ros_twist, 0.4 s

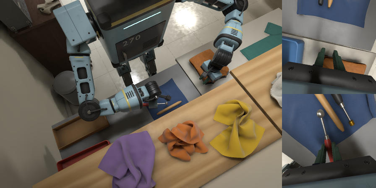R 321 -68 54, 0 -1 -100, 91 -42 1, 18. L 353 262 99, 0 -20 -98, -100 1 0, 25. Base. Camera 610 -234 1045, -35 13 -93, 47 88 -6

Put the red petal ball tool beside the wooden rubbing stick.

right_twist: {linear: {x: 0.040, y: 0.140, z: -0.012}, angular: {x: 0.02, y: 0.00, z: 0.65}}
right_gripper: {position: 0.014}
left_twist: {linear: {x: 0.000, y: 0.000, z: 0.000}, angular: {x: 0.00, y: 0.00, z: 0.00}}
left_gripper: {position: 0.025}
cmd_vel: {linear: {x: 0.000, y: 0.000}, angular: {z: 0.000}}
